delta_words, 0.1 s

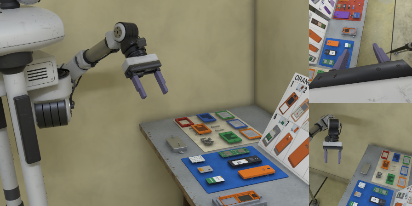R -29 396 1291, 36 74 -56, -82 -4 -57, 69. Base. Camera 703, -2 32 95, 100 7 0

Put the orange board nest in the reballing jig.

R right 17 down 22 away 42 ccw 18 close 4 B500500500
